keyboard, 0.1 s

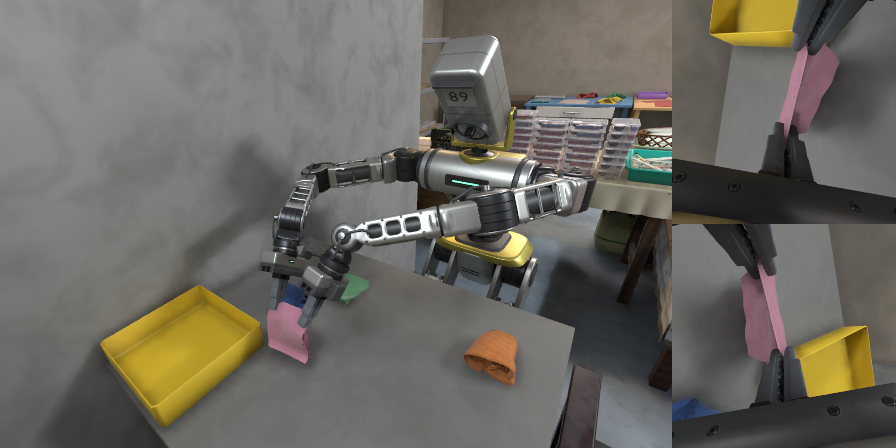R -188 514 607, -23 77 -59, -49 -62 -62, 3. L -112 514 546, -52 78 -36, 49 61 62, 3. Base. Camera 637, -4 45 89, 100 8 0

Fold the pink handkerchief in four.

R> d3 f3 w4 L> d3 f3 w3
